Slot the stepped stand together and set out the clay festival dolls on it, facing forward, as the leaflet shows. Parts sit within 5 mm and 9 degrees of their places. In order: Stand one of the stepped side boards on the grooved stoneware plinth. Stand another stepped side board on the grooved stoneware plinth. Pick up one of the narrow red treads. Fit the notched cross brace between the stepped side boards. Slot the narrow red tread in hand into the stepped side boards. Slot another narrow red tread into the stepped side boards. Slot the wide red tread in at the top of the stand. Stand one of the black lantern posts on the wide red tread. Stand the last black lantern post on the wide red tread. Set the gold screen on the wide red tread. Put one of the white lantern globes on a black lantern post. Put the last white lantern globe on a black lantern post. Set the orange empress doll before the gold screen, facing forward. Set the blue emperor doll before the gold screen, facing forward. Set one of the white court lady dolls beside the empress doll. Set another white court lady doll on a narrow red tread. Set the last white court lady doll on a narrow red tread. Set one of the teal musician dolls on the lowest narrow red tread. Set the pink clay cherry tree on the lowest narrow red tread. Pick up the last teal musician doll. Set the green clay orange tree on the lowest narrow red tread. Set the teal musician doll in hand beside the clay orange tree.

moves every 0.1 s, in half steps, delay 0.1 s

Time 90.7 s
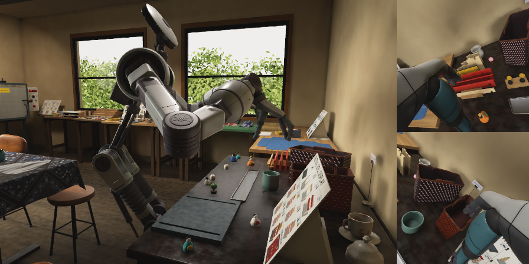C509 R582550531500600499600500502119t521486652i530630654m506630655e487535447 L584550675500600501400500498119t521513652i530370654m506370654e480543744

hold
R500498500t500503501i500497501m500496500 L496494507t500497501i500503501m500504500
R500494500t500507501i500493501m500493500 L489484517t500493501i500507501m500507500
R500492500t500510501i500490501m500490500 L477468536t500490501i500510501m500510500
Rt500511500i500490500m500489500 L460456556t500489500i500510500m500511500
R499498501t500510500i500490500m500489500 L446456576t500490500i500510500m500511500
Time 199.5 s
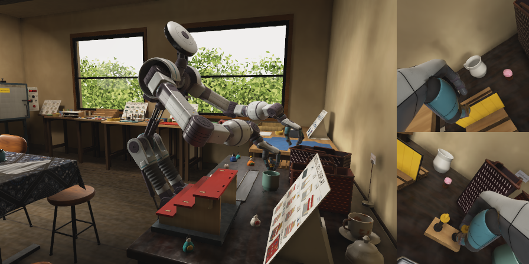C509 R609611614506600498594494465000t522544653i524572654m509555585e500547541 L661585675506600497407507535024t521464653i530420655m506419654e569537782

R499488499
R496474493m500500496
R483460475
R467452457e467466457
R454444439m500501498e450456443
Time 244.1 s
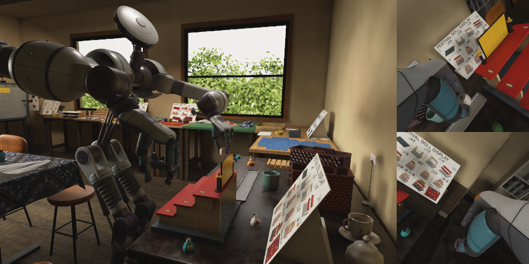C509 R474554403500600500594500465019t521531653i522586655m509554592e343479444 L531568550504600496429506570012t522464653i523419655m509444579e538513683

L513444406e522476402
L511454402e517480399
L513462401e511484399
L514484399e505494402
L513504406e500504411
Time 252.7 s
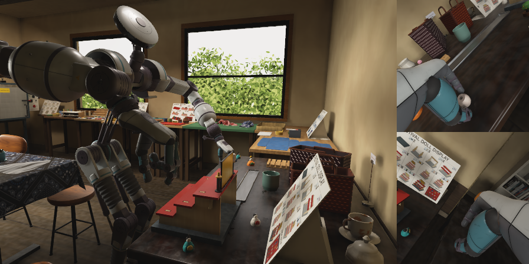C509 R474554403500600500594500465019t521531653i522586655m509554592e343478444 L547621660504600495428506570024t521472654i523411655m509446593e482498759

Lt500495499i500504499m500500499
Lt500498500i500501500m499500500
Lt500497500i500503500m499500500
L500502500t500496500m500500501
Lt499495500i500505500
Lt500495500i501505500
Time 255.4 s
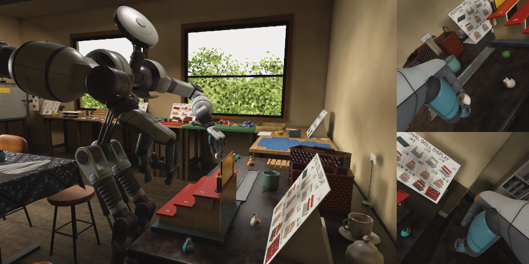C509 R474554403500600500594500465019t521531653i522586655m509554592e343479444 L528590617505600495428506569012t522464653i523418655m509445579e498506747

L476444401e577530421
L477444400e581526411
L479446399e580524403
L476446399e577522394
L474444400e573516387
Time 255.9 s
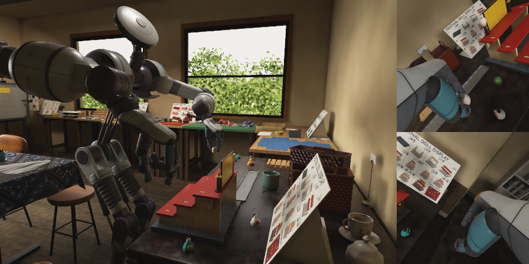C509 R474554403500600500594500465019t521531653i522586655m509554592e343479444 L522576592504600495428506570012t522464653i523418655m509445579e519513724

L474446400e569512380
L476448399e564508373
L477448397e559502370
L478450396e550498368
L480450394e542494368
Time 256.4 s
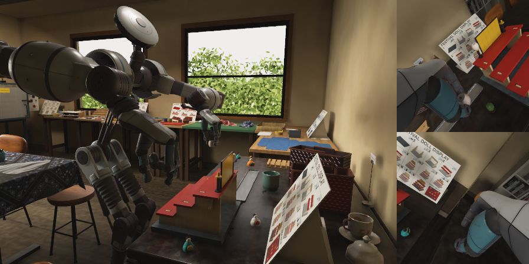C509 R474554403500600500594500465019t521531653i522586655m509554592e343479444 L516561562504600496428506570012t522464653i523418655m509445579e535514691

L483452394e535490369
L483456394e528486371
L483456394e519484374
L484458393e511482377
L485460391e505480380
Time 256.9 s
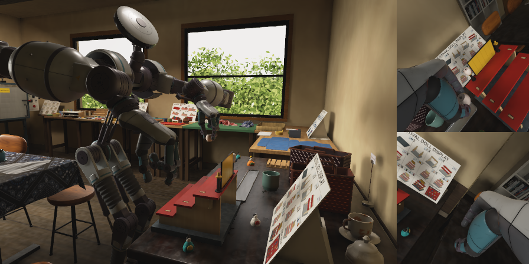C509 R474554403500600500594500465019t521531653i522586655m509554592e343478444 L512549535504600496428506570012t522464653i523418655m509445579e542511658

L485464391e499480383
L488466391e492480387
L491470388e485482391
L492474387e481482393
L492482387e477486397
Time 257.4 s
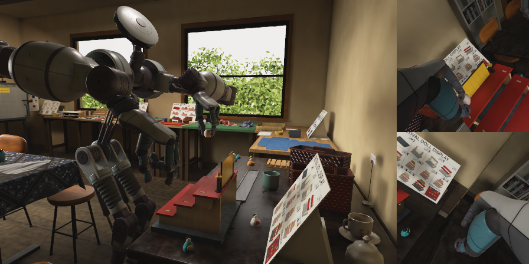C509 R474554403500600500594500465019t521531653i522586655m509554592e343478444 L510541508504600496428505570012t522464653i523418655m509445579e540505628

L495490387e473488401
L502498385e467492407
L507512387e465500413
L512532392e463502423
L518552404e469484434
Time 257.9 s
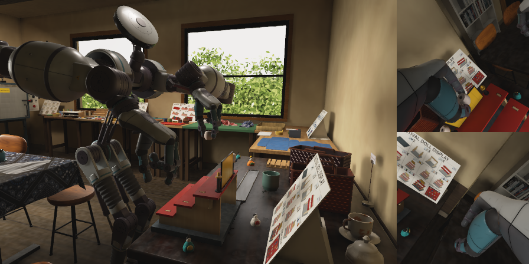C509 R474554403500600500594500465019t521531653i522586655m509554592e343479444 L511542476504600497428505570012t522464653i523418655m509445579e532503603

L526570422e477494452
L530582443e480522469
L525572466e484534485
L520546483
L510526496
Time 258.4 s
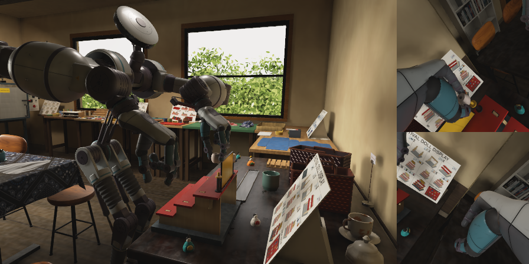C509 R474554403500600500594500465019t521531653i522586655m509554592e343478444 L516558462504600497428505570012t522464653i523418655m509445579e526505594

hold
hold
hold
L503510497501500499500
L506518494504500499500
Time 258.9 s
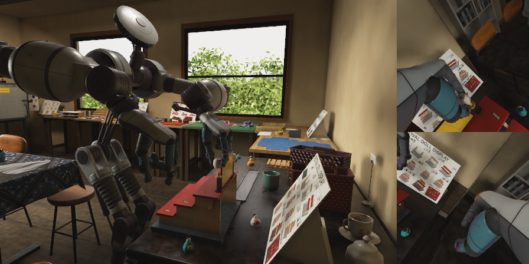C509 R474554403500600500594500465019t521531653i522586655m509554592e343478444 L517560462504600495428506570012t522464653i523418655m509445579e526507594

L504518493
L501512496501500499500
L500510500
L500510500
L500510500
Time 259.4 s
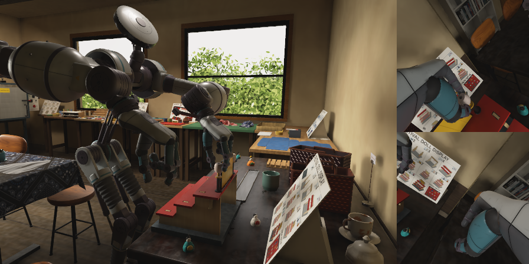C509 R474554403500600500594500465019t521531653i522586655m509554592e343478444 L518564461505600498429505570012t522464653i523418655m509445579e525508593

L500512500
L500514500
L500514500t500495499i501506499m500499500
L500508500t500498500i500502500
Lt500501500i500499500m500501500
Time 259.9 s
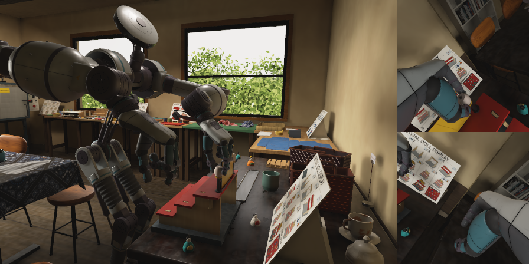C509 R474554403500600500594500465019t521531653i522586655m509554592e343478444 L518567461505600498429505570012t522464653i523418655m509445579e525510593

Lm500501500
Lt500501500i500499500
Lt500501500i500499500
Lt500503500i499497500
Lt500506500i499496500m500500504
Lt500505500m500500507
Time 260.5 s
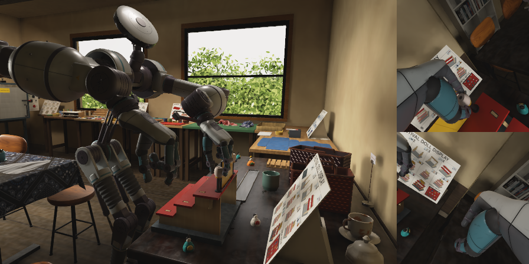C509 R474554403500600500594500465019t521531653i522586655m509554592e343478444 L518567461505600498429506570018t522468653i522414655m509446580e525510593

Li500499500m500499509
Lm500500508
Lm500500506
Lm500501504
Lm500500502
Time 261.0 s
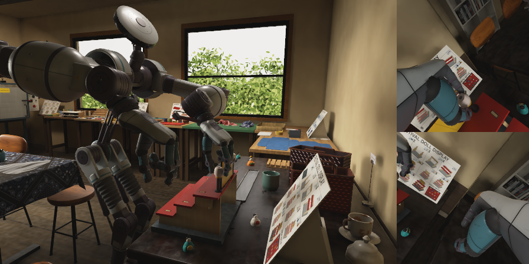C509 R474554403500600500594500465019t521531653i522586655m509554592e343478444 L518567461505600498429506570022t521471653i522412655m509446593e525510593

Lm500500502
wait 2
L500484500t500502500i500498500
L501462504t500501500i500499500e509476503
L507438524500496500500e522462518
L518428551500492500500e532460539
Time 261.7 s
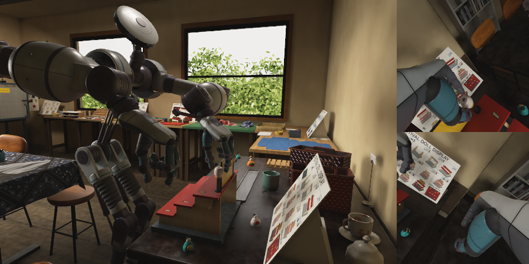C509 R474554403500600500594500465019t521531653i522586655m509554592e343479444 L518561463505600497428506569023t521472653i522411655m509446593e527506594

L527440579501492501500e541472564
L534460600501490501500e545482583
L539484610501490501500e545496594
L540492611501490501500e540500600
L539502613501490501500e534504600
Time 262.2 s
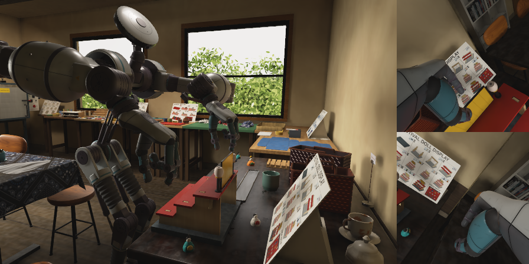C509 R474554403500600500594500465019t521531653i522586655m509554592e343479444 L526551487505600497422506563023t521472653i522411655m509446593e537502616

L539506613501488501500e530504601
L539514613501488501500e524506601
L539514613503490500500e519506604
L539518613503490500500e514508606
L539520613501490501500e510508607
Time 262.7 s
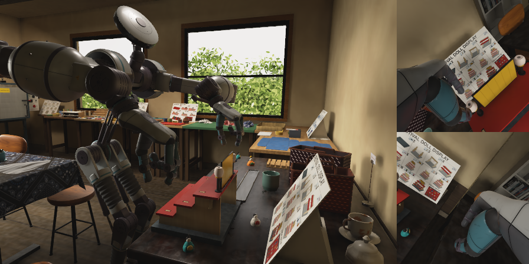C509 R474554403500600500594500465019t521531653i522586655m509554592e343478444 L535554516506600498417506555023t521472653i522411655m509446593e543504643

L537520611501490501500e505508610
L537520611501490501500e498506609
L537522611501488501500e493506608
L537524611501488501500e489506609
L537524608501490501500e483506609
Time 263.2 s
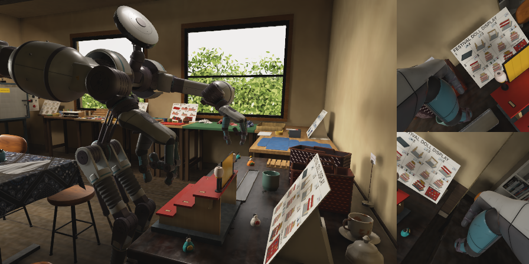C509 R474554403500600500594500465019t521531653i522586655m509554592e343479444 L544559546505600498412506547023t521472653i522411655m509446593e542506672

L537524608500490500500e478502609
L537526608500490500500e472500607
L537528608501490501500e468500605
L537526608501490501500e462498602
L537530608500490500500e458498601
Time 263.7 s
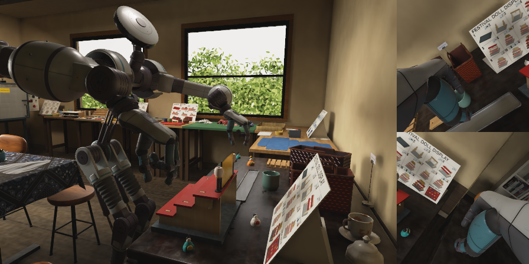C509 R474554403500600500594500465019t521531653i522586655m509554592e343478444 L553566574505600498408506539023t521472653i522411655m509446593e534506701

L537528608500490500500e453496597
L536530610501488501500e451494594
L537528608500488500500e448490589
L536532607500490500500e445490586
L536532607500490500500e443490582
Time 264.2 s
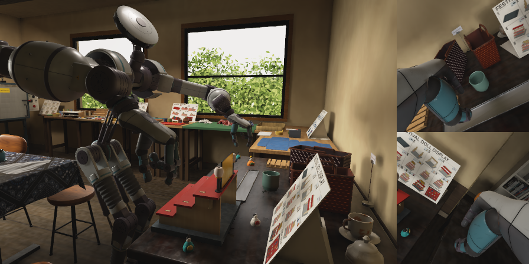C509 R474554403500600500594500465019t521531653i522586655m509554592e343478444 L562574602505600499405506530023t521472653i522411655m509446593e520505725

L536530607500490500500e442488577
L536532607500490500500e443486570
L536534607500490500500e443486565
L536534607500490500500e444486557
L536534607500488500500e446484553
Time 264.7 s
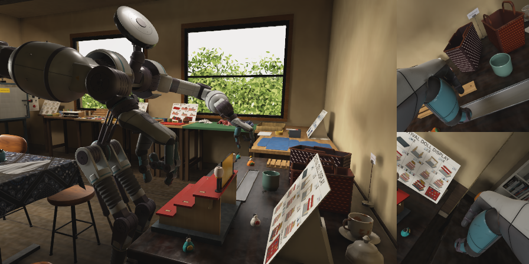C509 R474554403500600500594500465019t521531653i522586655m509554592e343479444 L571582630505600499402505521023t521472653i522411655m509446593e505501743

L536536607500488500500e450484546
L534536606499490499500e450484543
L534538606499490499500
L534538606501490499500
L536542604501490499500
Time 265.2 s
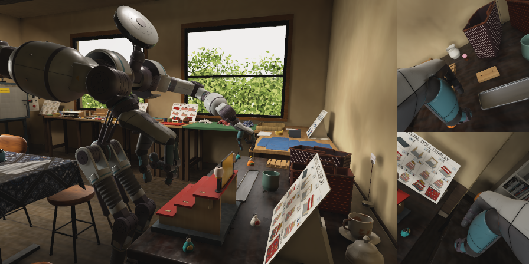C509 R474554403500600500594500465019t521531653i522586655m509554592e343479444 L581592661506600500401506511023t521472653i522411655m509446593e493498753

L536542604500490500500
L534544600500490500500
L531542594500490500500
L522532572499492499500
L515522548499494499500
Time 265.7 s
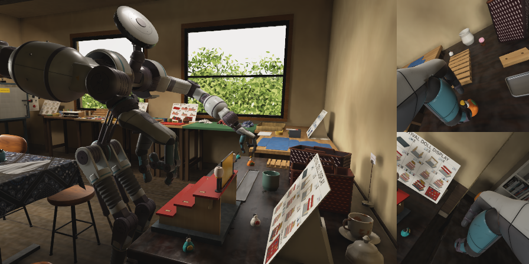C509 R474554403500600500594500465019t521531653i522586655m509554592e343479444 L587602683505600499400505503023t521472653i522411655m509446593e486496757

L507510521
hold
L500500500
hold
L501502499
L507510496
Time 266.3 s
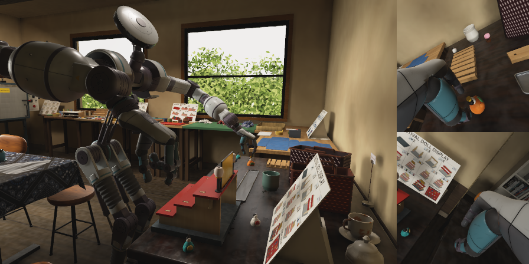C509 R474554403500600500594500465019t521531653i522586655m509554592e343479444 L588603686506600499400506502023t521472653i522411655m509446593e486497757

L514522491501502499500t500498500i500503500
L517534491i500502500e525512483
L515542493500502500500t500495499i500505499m500500499
L508540494t500499500i500502500m499500500
L500534500i500501500
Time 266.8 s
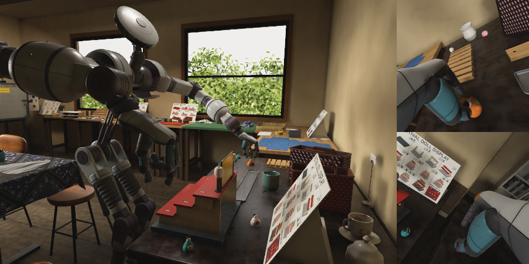C509 R474554403500600500594500465019t521531653i522586655m509554592e343479444 L592613684506600499400506504018t522469653i523415655m508446593e491500753

L497518500t500498500i500503500m500500499
Lt500499500i500502500m500499500
hold
Lt500496499i501504499m500500499
Lt500498500i501503500m500500501
L501502501t500496500i501504500
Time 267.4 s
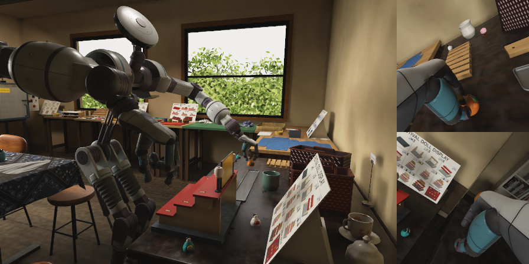C509 R474554403500600500594500465019t521531653i522586655m509554592e343479444 L592614684506600499400506504014t522467653i523419654m508446592e492501753

Li500502501m500500501
Lt500501500i499500500
Lt500497499i500504499m500500498
Lt499500500i500502500m500500499
Lt500496500i501504500m500500501
Lt499494501i500503501m500500501
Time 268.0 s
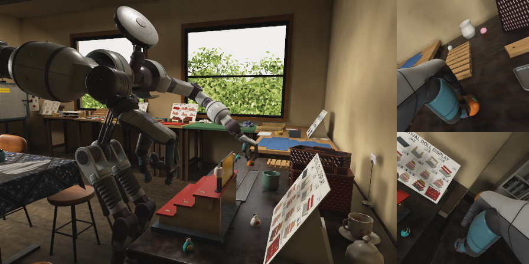C509 R474554403500600500594500465019t521531653i522586655m509554592e343479444 L592614684506600499400506504009t521464653i524423655m508446592e492501753

Lt500497500i500505500
Lt500501500i500501500
L500502500t501498499i501505498m500500499
Lt501493498i501507497m500501496
Li501506498
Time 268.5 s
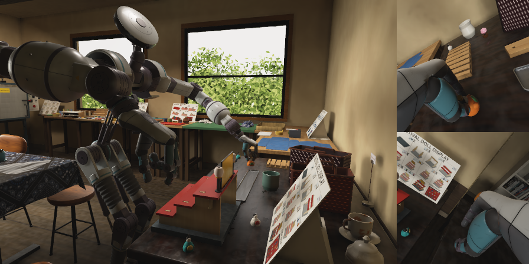C509 R474554403500600500594500465019t521531653i522586655m509554592e343479444 L592614684506600499400506504006t521462653i524426655m508446592e492501753

Lm500500496
Li501506499m500500496
Lm500500496
Lm500500496
hold
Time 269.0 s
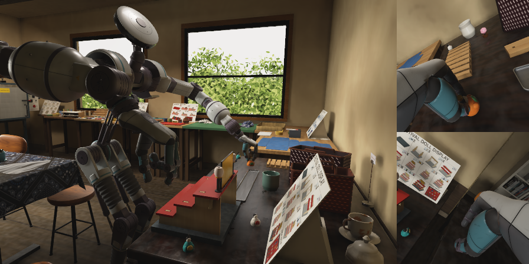C509 R474554403500600500594500465019t521531653i522586655m509554592e343479444 L592614684506600499400506504005t521461653i524426655m509446586e492501753

L499498499m500500496
L496490496500502500500
L487478487500506500500m500500496
L467466471500514500500
L447460449500522500500m500499498
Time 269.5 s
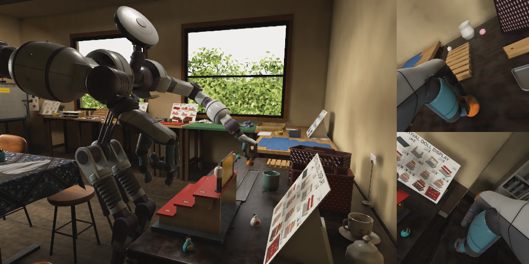C509 R474554403500600500594500465019t521531653i522586655m509554592e343479444 L590612682506600499400506507005t521461653i524426655m509446580e490499754

L435458432500528500500
L434456422500532500500
L435458415500532500500
L438460412500532503500
L441462409500532503500e513492493
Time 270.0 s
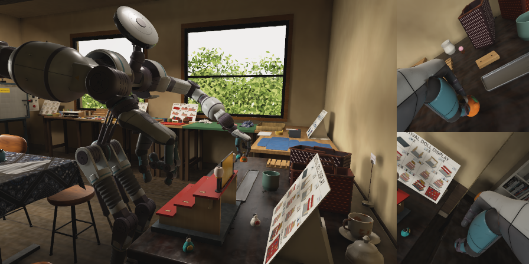C509 R474554403500600500594500465019t521531653i522586655m509554592e343479444 L574601663507600498405507532006t521461653i524426655m509445579e487497757

L445460408499532501500
L448462405499532501500
L446466403499532501500
L447466402499532501500
L449466403499532501500
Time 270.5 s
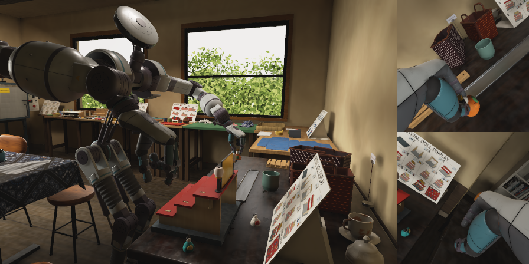C509 R474554403500600500594500465019t521531653i522586655m509554592e343479444 L558590636505600497420506560006t521461653i524426655m509445579e493498753

L452466400500532500500
L453468399500532500500e552506458
L453470399499532501500e556504451
L456470399499530501500e557506447
L453472399500530503500e560508441
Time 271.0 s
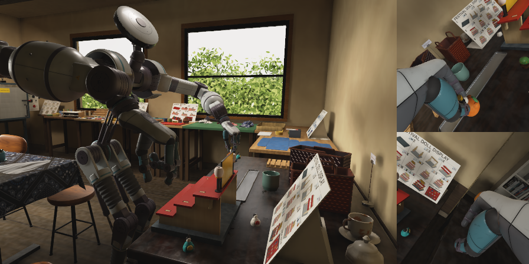C509 R474554403500600500594500465019t521531653i522586655m509554592e343479444 L548583612504600495438506578006t521461653i524426655m509445579e506500741

L454470397501532501500e563506433
L457472397500532500500e562504427
L459472396499532501500e562502421
L459476396499532501500e562498416
L460474395499532501500
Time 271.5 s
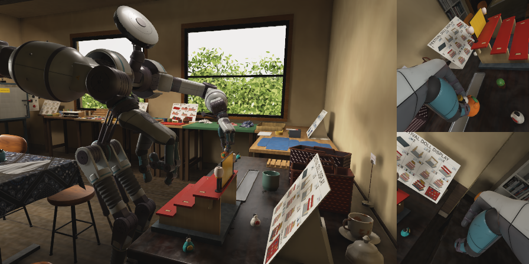C509 R474554403500600500594500465019t521531653i522586655m509554592e343479444 L536576585502600495463506593006t521461653i524426655m509445579e523501722

L461476393500530500500
L461476393500530500500
L463478392499532501500e549490395
L464478393499532501500e545484390
L467480393499532499500e539484388
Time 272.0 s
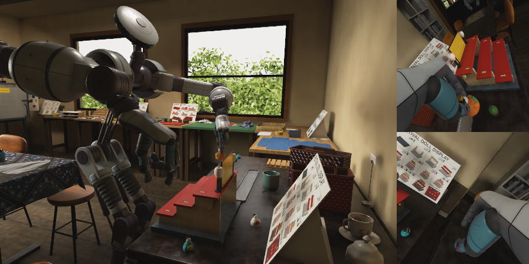C509 R474554403500600500594500465019t521531653i522586655m509554592e343479444 L526570554500600495493505600006t521461653i524426655m509445579e537499694

L466484392499530499500e532492383
L470484390499530501500e525492382
L470486390499532501500e519494379
L473488390500532500500e514498380
L474492389500530500500e507508378
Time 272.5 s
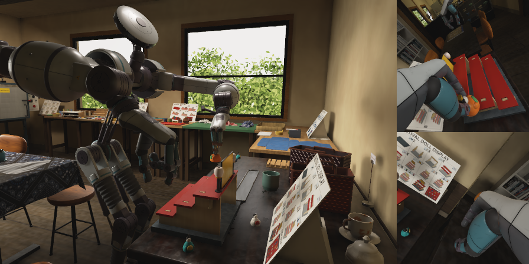C509 R474554403500600500594500465019t521531653i522586655m509554592e343479444 L519566528499600494519506598006t521461653i524426655m509445579e544497663

L476494387497530500500e498514378
L478498387497532500500e490520379
L484504387499532499500e481528376
L488508386499530499500e472534373
L494516391500528500500e465536378
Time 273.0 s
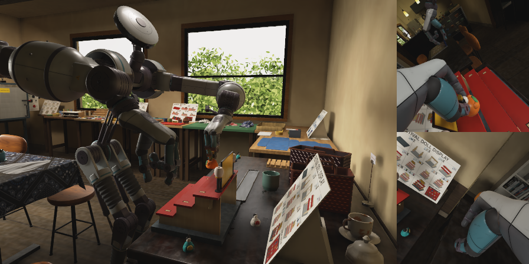C509 R474554403500600500594500465019t521531653i522586655m509554592e343478444 L514566498497600495546506589006t521461653i524426655m509445579e541503630

L498520401499528499500e460534386
L502520426499520499500e466526414
L503514453499512499500e476516444
L504506482499506499500
L501500496
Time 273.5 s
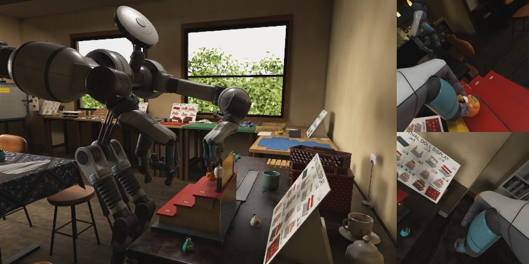C509 R474554402500600500594500465019t521531653i522586655m509554592e343479444 L515571479496600496562506578006t521461653i524426655m509445579e534509610

hold
hold
L499508499501500504500
L500516497502500507500
L500518497502500507500
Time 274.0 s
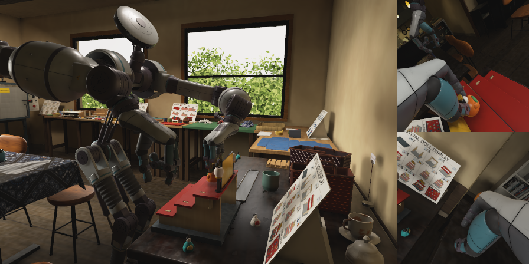C509 R474554403500600500594500465019t521531653i522586655m509554592e343479444 L514572479494600496562507578006t521461653i524426655m509445579e533511609

L500514500t501495499i500505499m500499500
Lt500498500i500502500m500499500
Lt500501500i500499500m500501500
L500500500m500501500
Lt500501500
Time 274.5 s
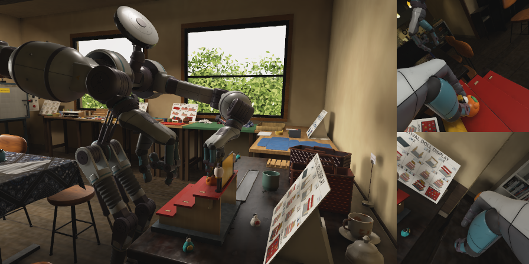C509 R474554403500600500594500465019t521531653i522586655m509554592e343479444 L514574478492600496562508578008t521463653i524425655m509445579e533513609

Lt500501500i500499500
Lt500503500i499497500
Lt500505500i499493500m500500502
Lm500500505
Lt500501500
Lm500500509
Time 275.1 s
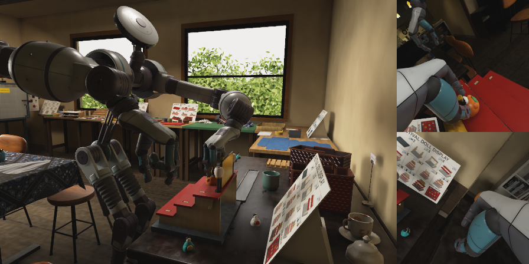C509 R474554403500600500594500465019t521531653i522586655m509554592e343479444 L514574478492600496562508578016t521468653i523418655m509445584e533513609

Lt500498500
Lm500499505
Lm500500503
hold
Lm500500502
Lm500500502
R500498503 L500498500t500501500i500499499
R503494514 L500482500t500503500i499497499
